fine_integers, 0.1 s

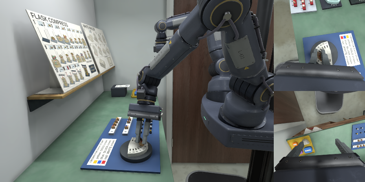R 410 -204 258, 0 0 -100, 0 100 0, 110. L 433 349 62, 7 49 -87, 99 -14 0, 14. Camera 325 804 368, 24 -93 -27, -97 -23 -5
41011,-20429,25841,-3,-31398,-3,11000,43325,34937,6159,-20783,-18044,-5515,1378

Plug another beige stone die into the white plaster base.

41027,-20401,25850,-6,-31397,-2,11000,43305,34921,5155,-20788,-18054,-5477,0
